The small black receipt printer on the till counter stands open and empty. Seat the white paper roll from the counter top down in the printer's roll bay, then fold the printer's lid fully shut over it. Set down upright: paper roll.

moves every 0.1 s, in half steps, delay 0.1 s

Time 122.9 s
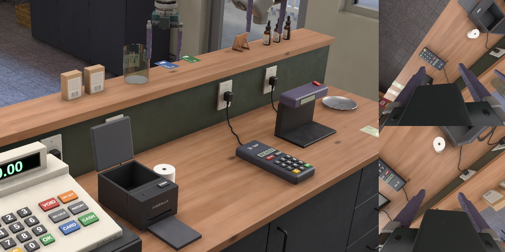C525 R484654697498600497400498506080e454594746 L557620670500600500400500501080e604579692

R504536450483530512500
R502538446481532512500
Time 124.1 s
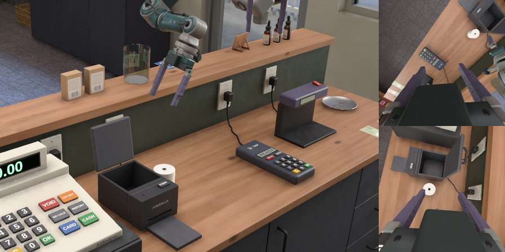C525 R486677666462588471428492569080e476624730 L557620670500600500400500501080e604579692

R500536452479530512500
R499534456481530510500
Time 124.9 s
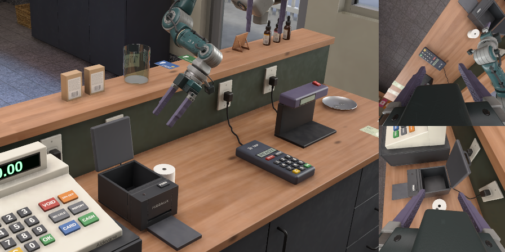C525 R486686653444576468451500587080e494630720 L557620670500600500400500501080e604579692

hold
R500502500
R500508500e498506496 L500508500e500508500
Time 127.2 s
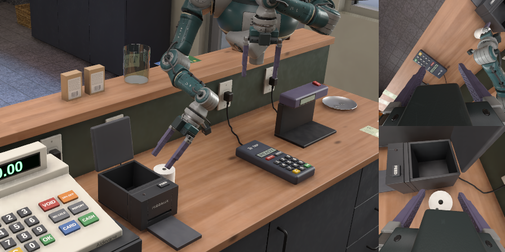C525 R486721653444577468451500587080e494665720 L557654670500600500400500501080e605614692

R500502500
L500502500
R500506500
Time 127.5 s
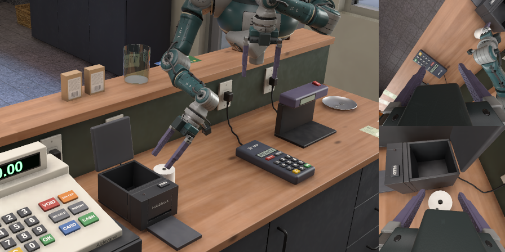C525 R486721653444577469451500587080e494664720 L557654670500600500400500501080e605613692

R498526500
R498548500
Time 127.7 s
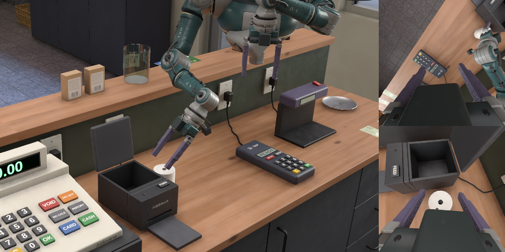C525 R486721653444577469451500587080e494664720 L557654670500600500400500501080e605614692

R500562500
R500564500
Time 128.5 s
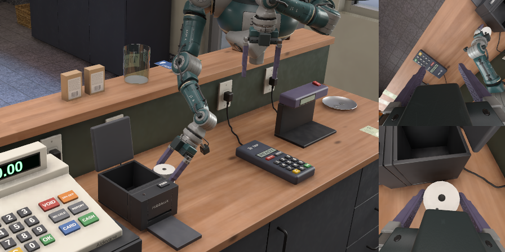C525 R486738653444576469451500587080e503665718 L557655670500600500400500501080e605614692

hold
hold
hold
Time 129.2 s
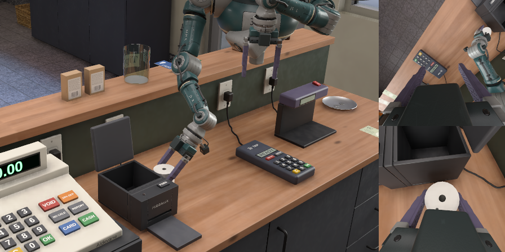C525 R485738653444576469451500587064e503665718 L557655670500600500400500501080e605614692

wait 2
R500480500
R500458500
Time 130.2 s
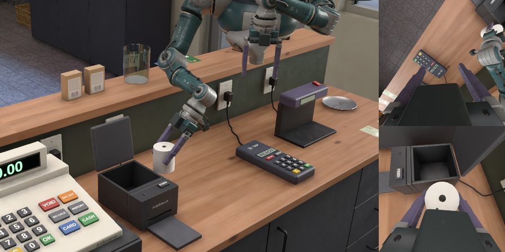C525 R484715652446577466448500585064e491663720 L557655670500600500400500501080e605614692

R441462439500482502500
R434486430498480502500
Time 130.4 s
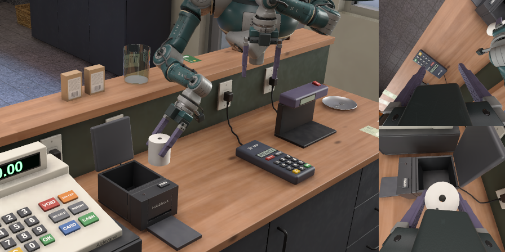C525 R480708647447577464444500583064e487660718 L557654670500600500400500501080e605614692

R433498432498482500500
R439502435498482500500
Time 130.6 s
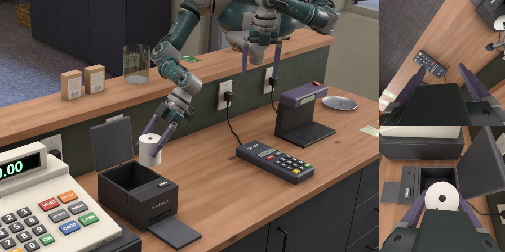C525 R473707640449577461438499578064e486657716 L557655670500600500400500501080e605614692

R454502448498486500500
R468502464498490500500
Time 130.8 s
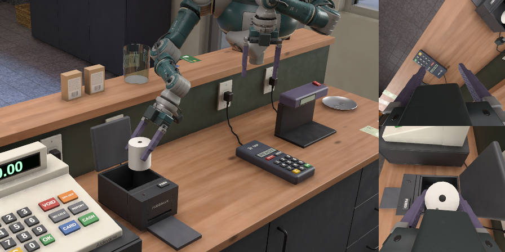C525 R466707633452577458433500575064e486653713 L557655670500600500400500501080e605614692

R484500482
hold
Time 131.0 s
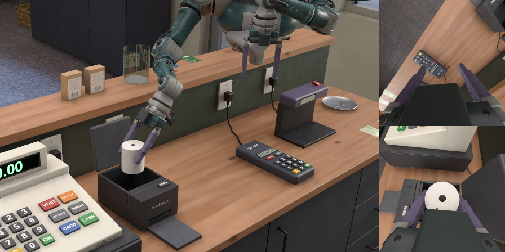C525 R463707629454577456431500572064e487651710 L557655670500600500400500501080e605614692

hold
hold
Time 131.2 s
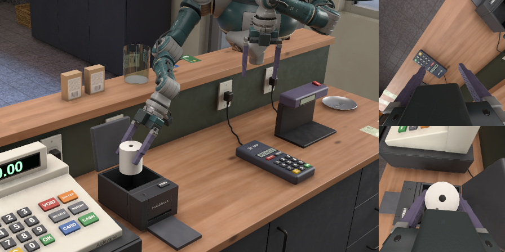C525 R462707628454577455430500572064e487651710 L557655670500600500400500501080e605614692

R500502500
R500510500e498508500 L500510500e500510500
R500524500e498524500 L500526500e500526500
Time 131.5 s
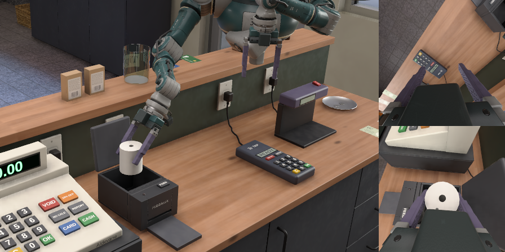C525 R462707628454577455430500572064e487651710 L557655670500600500400500501080e605614692

R500540500e500538500 L500542500e500540500
R500552500e504544498 L500552500e502548500
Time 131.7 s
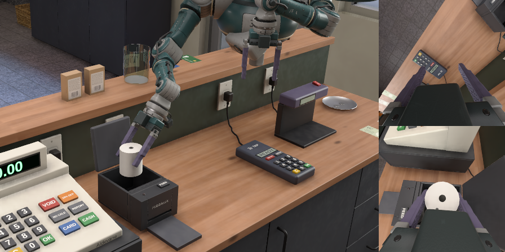C525 R462709628454577455430500572064e487653710 L557657670500600500400500501080e605616692

R500550500e504542498 L500550500e502546500
R500544500e502540498 L500544500e500542500
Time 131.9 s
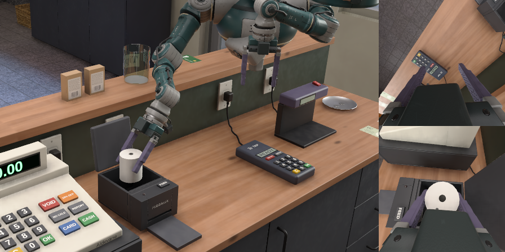C525 R462713628454577455430500572064e487658710 L557661670500600500400500501080e605621692

R500538500e500540500 L500538500e500540500
R500538500e500540500 L500538500e500540500
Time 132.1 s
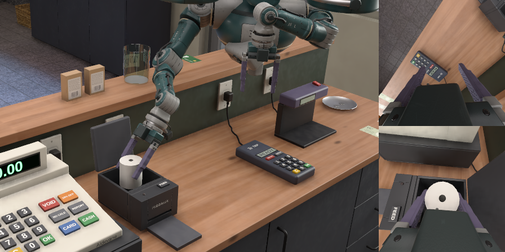C525 R462719628454577455430500572064e488662710 L557666671500600500400500501080e605626692

R500530500e496538502 L500530500e498534500
Re492526501 L500516500e498520502
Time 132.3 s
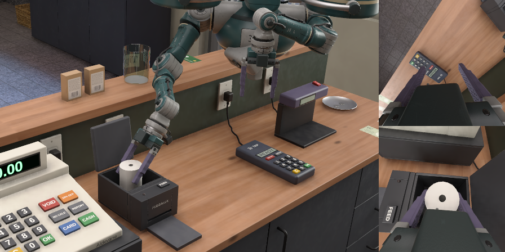C525 R462723628454577455430500572064e488666710 L557670671500600500400500501080e605630692

hold
hold
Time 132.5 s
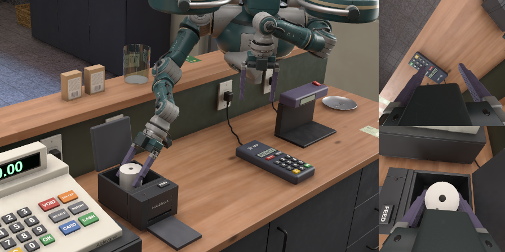C525 R462726628454577455430500572064e487669710 L557673671500600500400500501080e605632692

hold
R500502500
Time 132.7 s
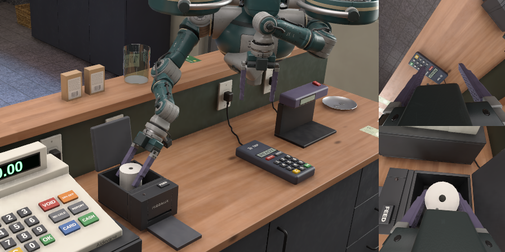C525 R462725628454577455430500572064e487669710 L557673671500600500400500501080e605632692

hold
R500508500 L500500498
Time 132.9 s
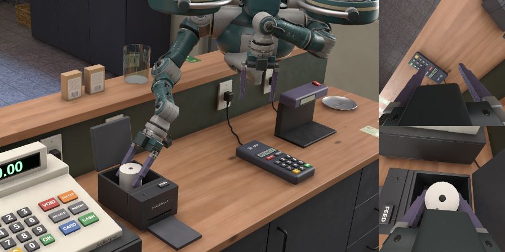C525 R462725628454577455430500572064e487669710 L557673671500600500400500501080e605632692

R502522498
R502532498
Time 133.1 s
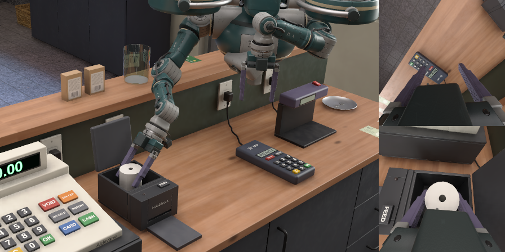C525 R462726628454577455430500572064e487670710 L557673671500600500400500501080e605632692

R502530498
R500524500
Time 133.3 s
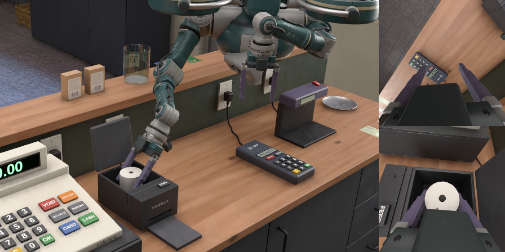C525 R463729628454577455430500572064e489670709 L557673670500600500400500501080e605632692

R500520500
R500516500502498500512
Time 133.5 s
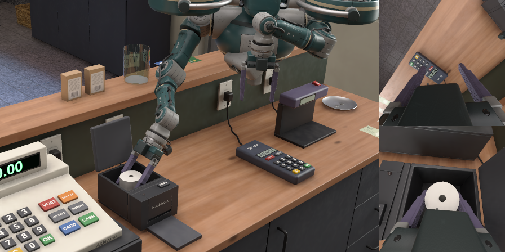C525 R462732628454577455430500572064e491670708 L557673670500600500400500501080e605632692

hold
R500502502500500500500
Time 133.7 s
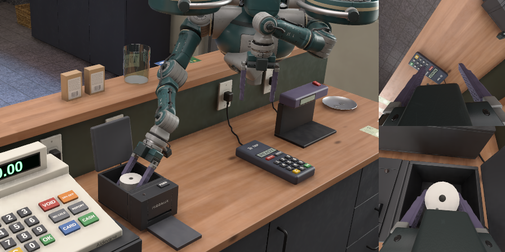C525 R462734628454577455430500571064e492670708 L557673670500600500400500501080e605632692

hold
hold
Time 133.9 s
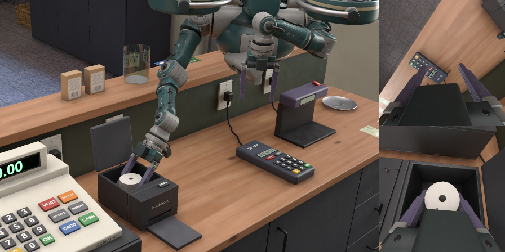C525 R463734628454577455430500571071e492670708 L557673670500600500400500501080e605632692

hold
hold
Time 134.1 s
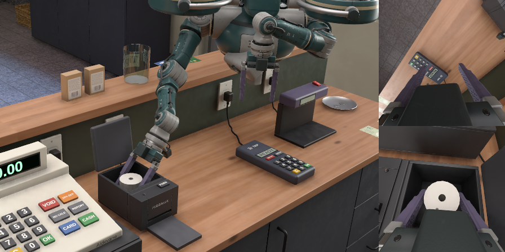C525 R463734628454577455430500571076e492670708 L557673670500600500400500501080e605632692

hold
R504478502
R509452507
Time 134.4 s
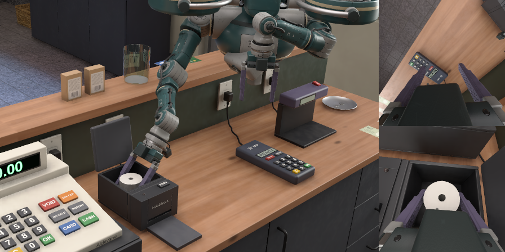C525 R463734628454577455430500571076e492670708 L557673670500600500400500501080e605632692

R511430511
R512416516502500496485
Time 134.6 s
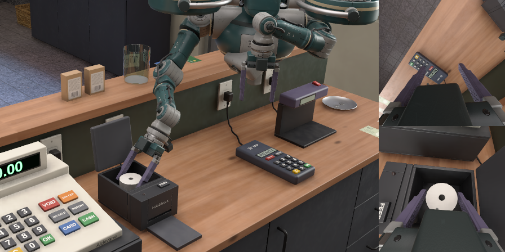C525 R463729629454576455430500571076e488671710 L557673670500600500400500501080e605632692

R506408521509500491500
R499406526516500486463
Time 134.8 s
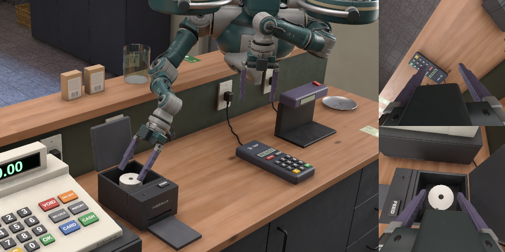C525 R465718631455578456430500571074e484670712 L557673670500600500400500501080e605632692

R493404529523500478500
R490404533525500475460
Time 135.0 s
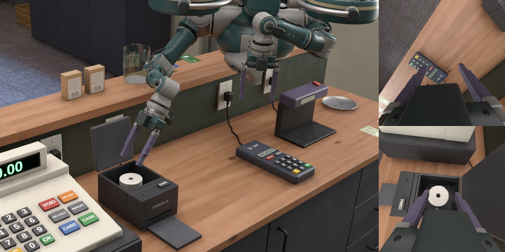C525 R464709634460583461430500571056e480667712 L557673670500600500400500501080e605632692

R488400537527502473466
R487402541527502471464
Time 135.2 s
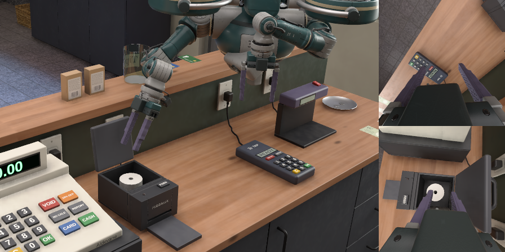C525 R463701636466588466430500571043e478661711 L557673670500600500400500501080e605632692

R482414548527500471500
R475428560527500471476
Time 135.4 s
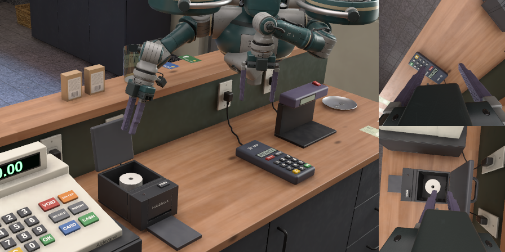C525 R462688642477595477430500572020e477654708 L557673670500600500400500501080e605632692

R465454577527500473500
R456480588525500475500
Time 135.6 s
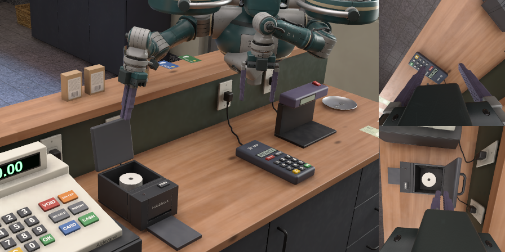C525 R459682648487598487430500571002e476647706 L557673670500600500400500501080e605632692

R461520578520500480500
R473552557514500487500
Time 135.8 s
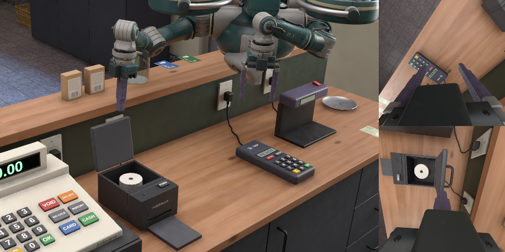C525 R454681658496600495430501571000e473643708 L557673670500600500400500501080e605632692

R489564529509500493500
R499556508e495522511
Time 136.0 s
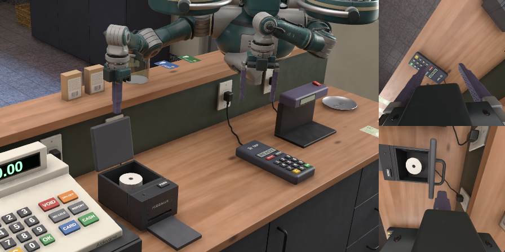C525 R451687663500600499430500571000e471645711 L557673670500600500400500501080e605632692

R502532496
hold
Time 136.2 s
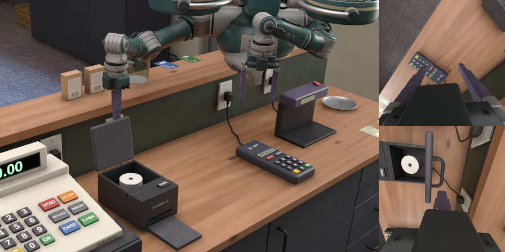C525 R452693663500600501430500571000e470648712 L557673670500600500400500501080e605632692

R500500498
hold
hold
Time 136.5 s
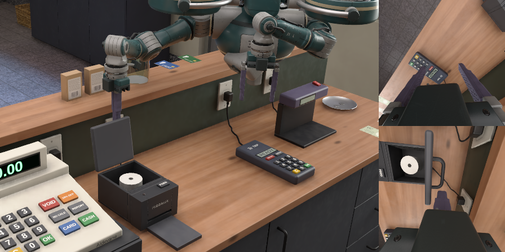C525 R452693663500600500430500571000e470648712 L557673670500600500400500501080e604632692

R516496486498500504500
R534490468493500507500
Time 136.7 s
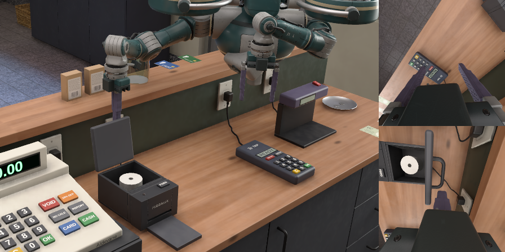C525 R452693663500600500430500571000e470648712 L557673670500600500400500501080e605632692

R550488449489500511500
R559490438484500516500
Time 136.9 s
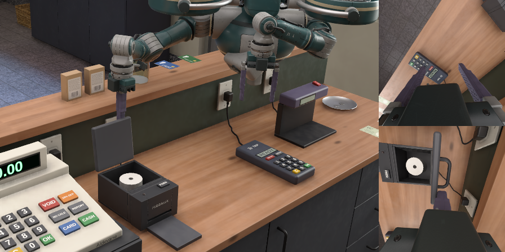C525 R455692660498600498430500571000e471649711 L557673670500600500400500501080e605632692

R566502433480500520500
R566514433477500522500
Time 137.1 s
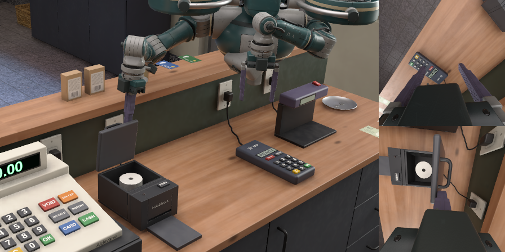C525 R461691653492599493430499571000e474650709 L557673670500600500400500501080e604632692

R562530437480500520500
R557540440480500520500
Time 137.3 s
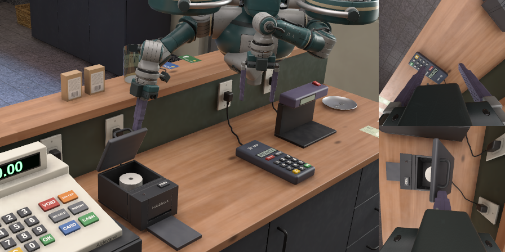C525 R469693645482597483430500571000e478653707 L557673670500600500400500501080e604632692

R550554447480500520500
R546564453480498520500
